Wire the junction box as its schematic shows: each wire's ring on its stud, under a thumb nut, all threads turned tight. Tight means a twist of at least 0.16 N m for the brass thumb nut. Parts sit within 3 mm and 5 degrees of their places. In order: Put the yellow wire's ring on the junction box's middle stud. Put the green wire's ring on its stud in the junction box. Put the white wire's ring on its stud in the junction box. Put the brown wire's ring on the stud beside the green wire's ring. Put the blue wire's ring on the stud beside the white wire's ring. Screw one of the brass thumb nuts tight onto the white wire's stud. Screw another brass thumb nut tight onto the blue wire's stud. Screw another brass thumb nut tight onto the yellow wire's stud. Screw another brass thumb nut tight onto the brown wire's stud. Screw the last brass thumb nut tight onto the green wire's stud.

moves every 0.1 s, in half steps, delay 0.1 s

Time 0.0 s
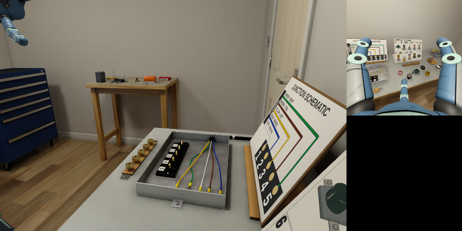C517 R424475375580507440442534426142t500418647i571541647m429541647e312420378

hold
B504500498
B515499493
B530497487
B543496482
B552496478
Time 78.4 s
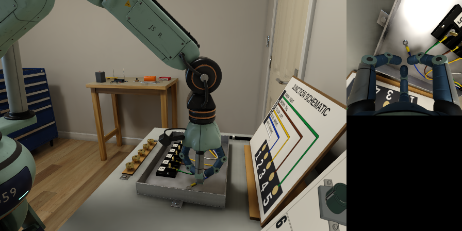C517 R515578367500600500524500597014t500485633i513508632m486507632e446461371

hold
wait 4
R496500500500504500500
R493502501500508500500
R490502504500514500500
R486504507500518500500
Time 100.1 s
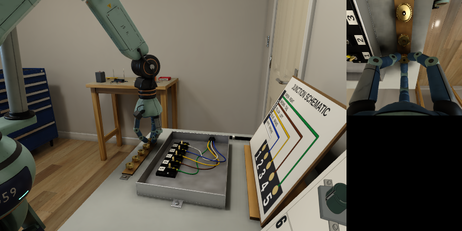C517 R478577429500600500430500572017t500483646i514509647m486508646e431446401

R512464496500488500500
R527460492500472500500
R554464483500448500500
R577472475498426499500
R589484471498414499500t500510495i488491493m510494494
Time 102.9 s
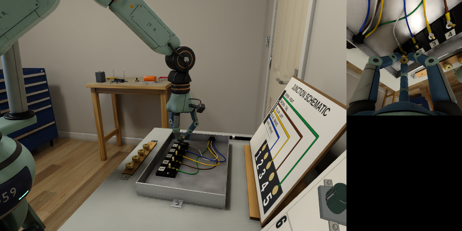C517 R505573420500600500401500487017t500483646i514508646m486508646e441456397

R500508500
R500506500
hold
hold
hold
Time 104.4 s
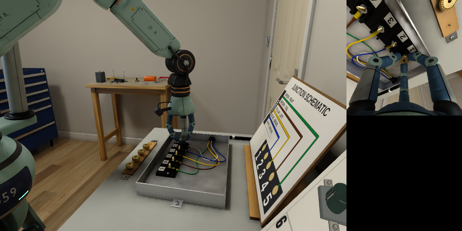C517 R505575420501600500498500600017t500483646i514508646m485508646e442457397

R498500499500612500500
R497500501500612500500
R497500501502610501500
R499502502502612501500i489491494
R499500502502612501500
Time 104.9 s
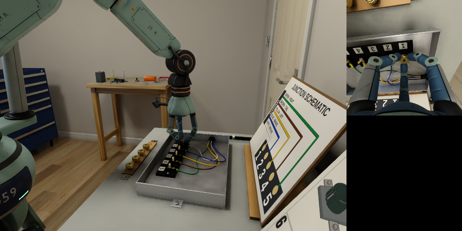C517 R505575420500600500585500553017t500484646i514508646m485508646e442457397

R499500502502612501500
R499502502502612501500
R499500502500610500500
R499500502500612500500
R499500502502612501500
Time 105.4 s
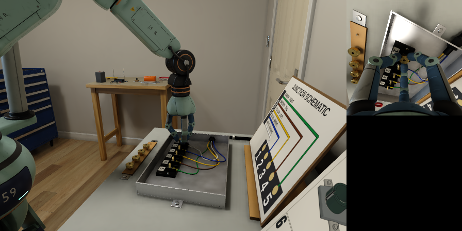C517 R505575420500600500588500453017t500484646i514508647m486508646e442457397

R499500502502610501500
R501502503502610501500
R501502503500610500500
R500500500500610500500
R500500500500612500500
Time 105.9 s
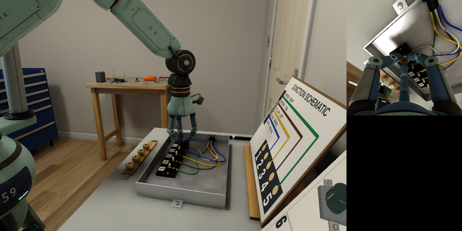C517 R505575420500600500505500400017t500484646i515508647m486508646e442457397

R502502501502612501500
R502502501502612501500
R500500500500604500500
R500500500500566500500
R500500500500524500500
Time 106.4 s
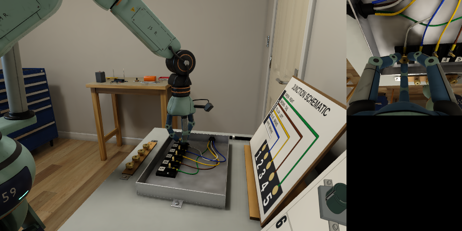C517 R505575420500600500420500440017t500484646i515508647m486508646e442457397

hold
Rt500507497i491494495m507495496
Rt500505498i493495497m505497498
Rt500502499i498498499m502499499
Rt500499500i501500500m499500500
Rt500498500i502501500m498501500
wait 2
R500500500500494500500
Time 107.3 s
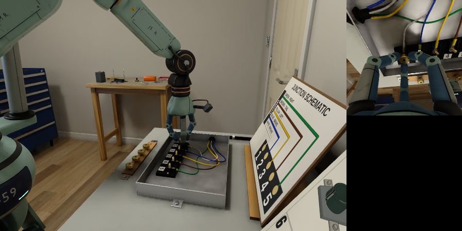C517 R505575420500600500418500443022t500481647i517509647m484509646e442457397

R500494500500454500500i501501500
R500488500500412500500t500499500
R500490500500392500500m499500500
R500496500500390500500
R500498500500390500500
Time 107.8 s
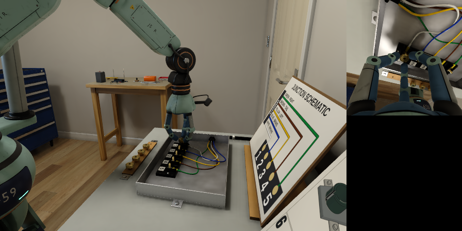C517 R505573420500600500468500405023t500480647i518510647m483509646e441456397

R500500500501390498500i499500500
R500500500501390498500
R500500500498388499500
R500500500498388499500
R500500500500390500500
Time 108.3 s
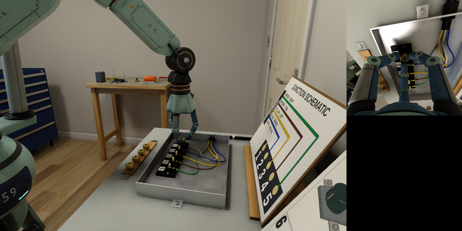C517 R505573420500600500566500425023t500480647i517510647m483510646e441456397

R500500500500390500500
R502500501500388500500
R500500500498388499500
R500500500498388499500
R500500500500390500500
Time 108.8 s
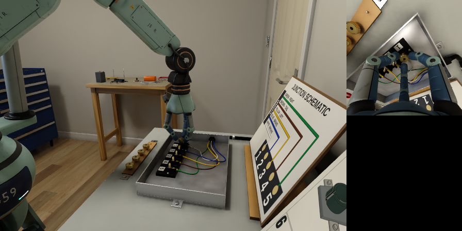C517 R505573420500600500598500518023t500480647i517510647m483510646e441456397

R500500500500388500500
R500500500500388500500
R500500500498388499500
R500500500498388499500
R500500500500388500500
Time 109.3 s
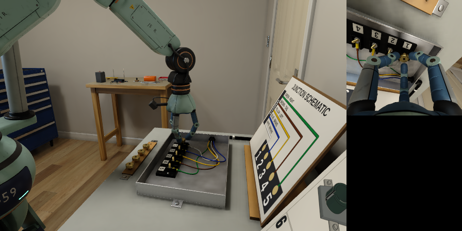C517 R505573420500600500534500594023t500480647i517510647m483510646e441456397

R500500500500388500500
R500500500500388500500
R500500500498390499500
R500500500498390499500
R500500500500388500500
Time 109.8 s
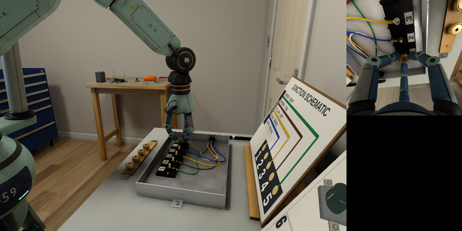C517 R505573420500600500436500577023t500480647i517510647m483510646e441456397

R500500500500388500500
R500506500501388498500
R500510500501398498500
R500508500498436499500
R500502500498476499500
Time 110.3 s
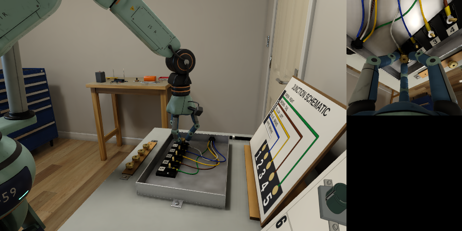C517 R505574420500600500400500491023t500480647i517510647m483510646e441457397

R500500500500496500500
hold
R500500500t500505500i495497499m504498500
hold
Rt500506500i499499500m504498500
Rt500502499i497498499m501499499
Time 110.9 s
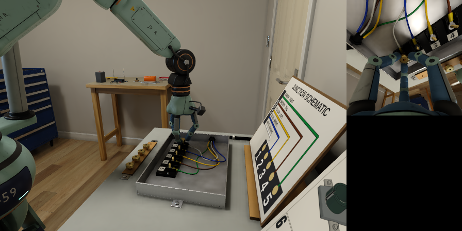C517 R505574420500600500401500486020t500482647i516509647m485509647e442457397

Rt500506497i492495496m506497497
Rt500509495i488493493m510494494
R500500500500508500500t500508496i489494494m509495495
R499500502500546500500i490494495m508495496
R499500502500588500500
R500500500502608501500
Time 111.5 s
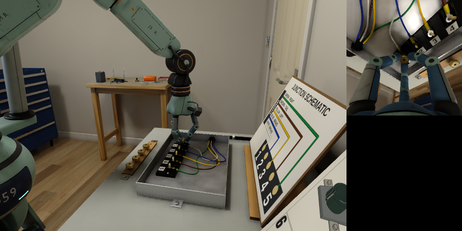C517 R505575420500600500400500500017t500483647i515509647m486509646e442457397

R500500500502612501500t500509496i488494494m509494495
R500500500502612501500t500510495i487493493m510493494
R500500500500610500500t500511495i486493493m510492494
R498500499499610502500
R497500501501612503500
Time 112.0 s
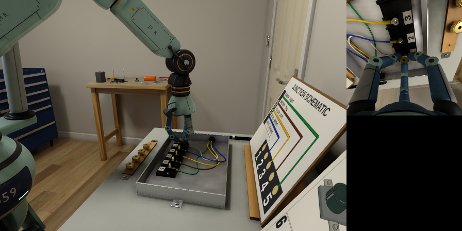C517 R505575420500600500458500591017t500484647i515508646m486508646e442457397

R499500502502612501500i487493493
R500498500500610500500
R500498500500610500500
R499500502502612501500
R498500499502612501500
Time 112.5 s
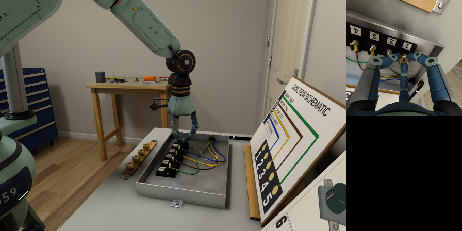C517 R505575420500600500556500583017t500483647i514509646m486508646e442457397

R498500499500612500500
R499500502500612500500
R499498502502610501500i488492494
R500498500502612501500
R500500500500612500500
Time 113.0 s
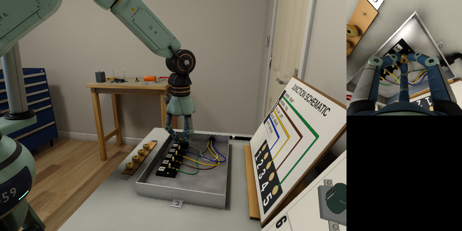C517 R505575420500600500600500493017t500484646i514509647m486508646e442457397

R499500502500612500500
R499500502502612501500
R500500500502612501500
R500500500500612500500
R499500502500610500500
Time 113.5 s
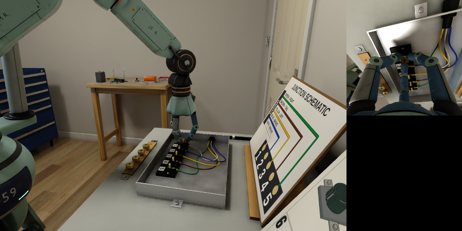C517 R505575420500600500545500411017t500484646i514509647m486509646e442457397

R499500502500612500500
R500500500500612500500
R499500502502612501500
R497500501502610501500
R500500500500604500500
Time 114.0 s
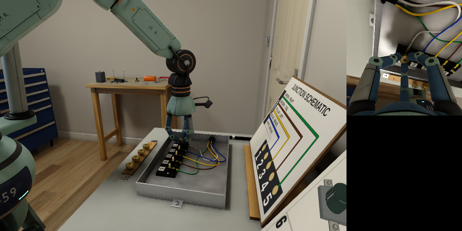C517 R505575420500600500446500416017t500484646i515509647m486509646e442457397

R500500500500566500500
R499500502500524500500
R499500502500504500500t500508496i489493494m508492495
Rt500507497i490494495m507493496
Rt500506498i492495496m505494497
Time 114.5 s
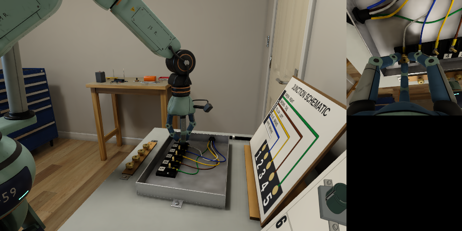C517 R505575420500600500417500444017t500484647i515509647m487509646e442457397

Rt500502499i497498499m502498499
R500500500t500499500i501501500m499501500
Rt500497500i502502500m497502500
R500500500m498501500
hold
R500498500500492500500
R500494500500454500500
R500490500500412500500i500500499m499500500
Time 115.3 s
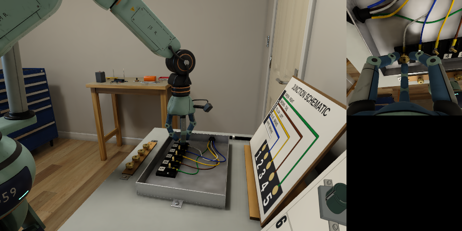C517 R505575420500600500418500443023t500480647i517511647m484510646e442457397

R500492500500394500500
R500498500498390499500i500499500
R500500500498388499500
R500500500500388500500
R500500500500388500500
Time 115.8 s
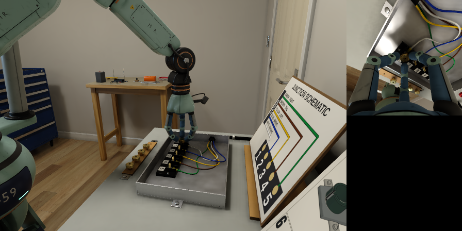C517 R505573420500600500498500400024t500480647i518510647m483510646e441456397

R500500500500390500500
R500500500500390500500
R500500500500390500500
R500500500500390500500
R500500500500388500500
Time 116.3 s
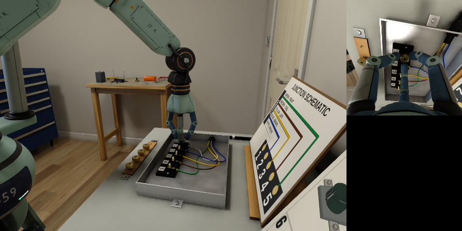C517 R505573420500600500585500448023t500480647i517510647m483510646e441456397

R502500501500388500500
R500500500498388499500
R500500500498388499500
R500500500500388500500
R500500500500388500500
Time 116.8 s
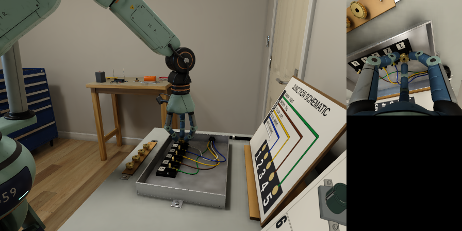C517 R505573420500600500588500547023t500480647i517510647m483510646e441456397

R500500500500388500500
R500500500500390500500
R500500500498390499500
R500500500498390499500
R500500500500390500500
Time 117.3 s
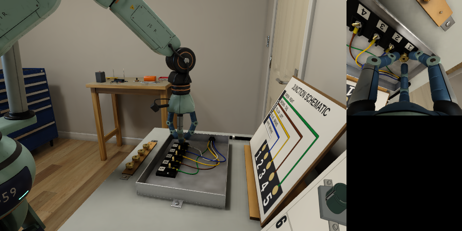C517 R505573420500600500504500600023t500480647i517510647m483510646e441456397

R500500500500388500500
R500500500500388500500
R500500500500388500500
R500502500501388498500
R500506500499388497500
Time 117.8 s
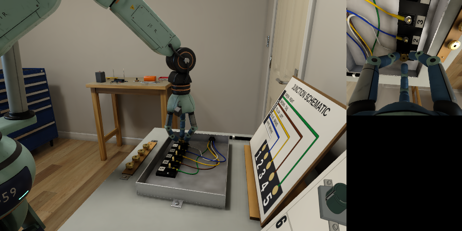C517 R505573421499600500416499554023t500480647i517510647m483510646e441456397

R500508500498398499500
R500506500500436500500
R500504500500476500500
hold
hold
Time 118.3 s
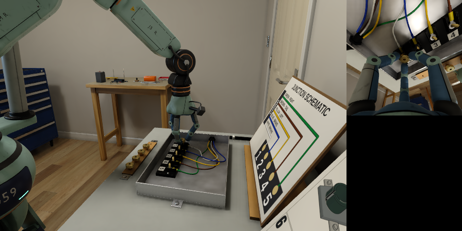C517 R505575421500600500401500487023t500480647i517510647m483510646e442457397

Rt500506500i495497500m503498501
hold
Rt500501499i495497499m504497500
Ri499500499m505497500
Rt500506498i494497497m504497498
R500500500t500511496i490494495m508496495
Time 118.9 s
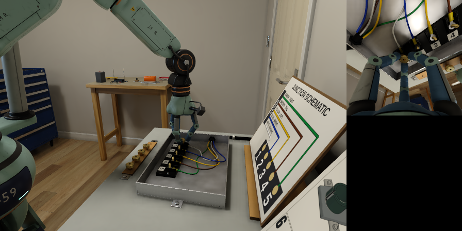C517 R505575421500600500401500486019t500481647i516509648m486508648e442457397

R500500500500508500500t500512496i488493494m508495494
R500500500500546500500
R498500499502586501500t500510496m508495496
R498500499502606501500
R498500499500610500500t500511496i488493494m510494495
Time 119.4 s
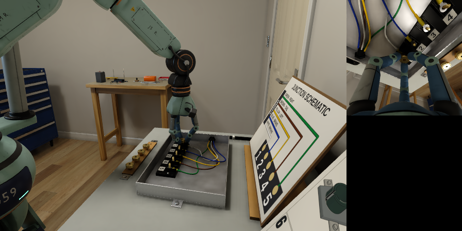C517 R505575420500600500404500530017t500483647i515508647m486508646e442457397

R497500501500612500500t500512495i487493493m511493494
R497500501502612501500i486492493m513492493
R499500502501610503500t500513494
R499498502501610503500m513493493
R499500502500612500500
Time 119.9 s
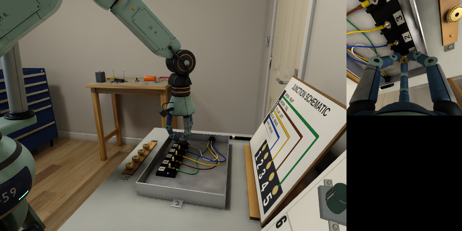C517 R505575420500600500477500597017t500483647i514508647m486508646e442457397

R497500501500612500500
R497500501502612501500
R499500502502612501500
R499498502502610501500
R499500502500612500500
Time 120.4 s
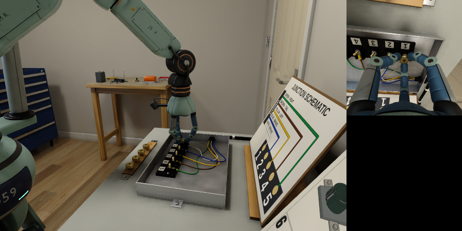C517 R505575420500600500572500569017t500484647i514508647m486509647e442457397

R499500502500612500500
R499498502502612501500
R499500502502612501500
R500500500500612500500
R500500500500612500500
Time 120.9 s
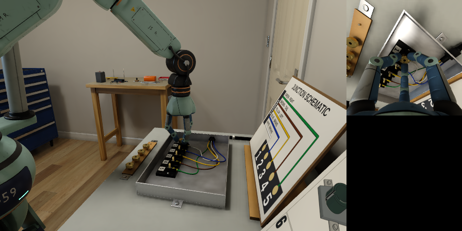C517 R505575420500600500596500473017t500484647i514508647m486509647e442457397

R499500502500612500500m513490493
R500500500500612500500
R500500500500612500500
R500500500503612499500
R500500500503610499500
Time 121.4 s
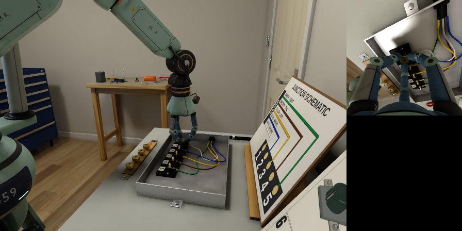C517 R505575420500600500525500403017t500484647i515508647m486509647e442457397

R500500500500610500500
R500500500499612502500
R500500500500612500500
R498500499500602500500
R498500499502566501500
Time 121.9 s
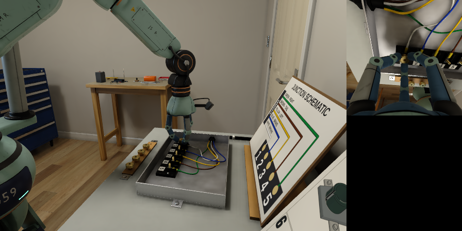C517 R505575420500600500430500429017t500484647i515508647m486508647e442457397

hold
R500500500500504500500
Rt500511495i486493493m511492494
Rt500510496i488494494m510493494
Rt500507497i492496496m507495496
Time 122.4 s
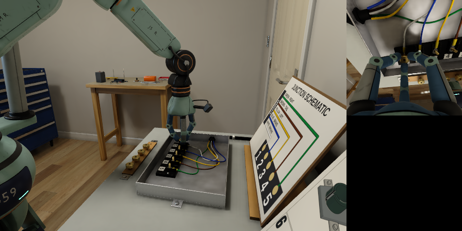C517 R505575420500600500417500444017t500484647i515508647m486508647e442457397

Rt500502499i497498499m502498499
Rt500499500i501500500m499500500
Rt500497500i503501500m497501500
Rt500497500i503502500m497502500
R500500500
hold
Rt500500499i500500499
R500498500500492500500i499500499
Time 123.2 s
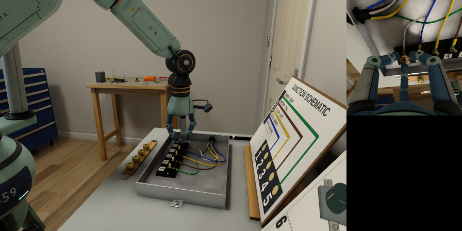C517 R505575420500600500417500444025t500479648i519510648m483510647e442457397

R500494500500454500500m500499499
R500490500500412500500
R500494500498392499500
R500498500498390499500
R500500500500390500500
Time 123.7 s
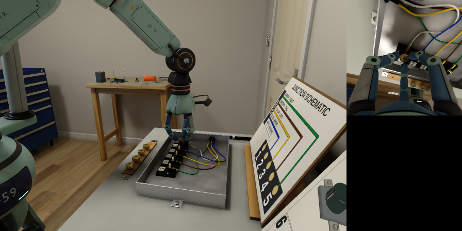C517 R505573420500600500468500405024t500480647i518510647m483510646e441456397

R500500500500390500500
R500500500500388500500
R500500500500388500500
R500500500500388500500
R500500500500388500500
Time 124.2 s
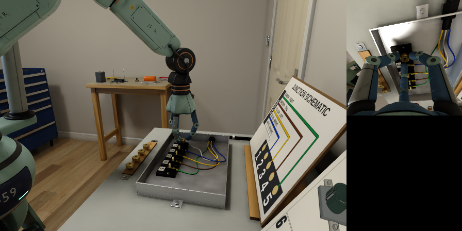C517 R505573420500600500565500424024t500480647i518510647m483510646e441456397

R500500500500390500500
R500500500498388499500
R500500500499388497500
R500500500500388500500
R500500500500388500500
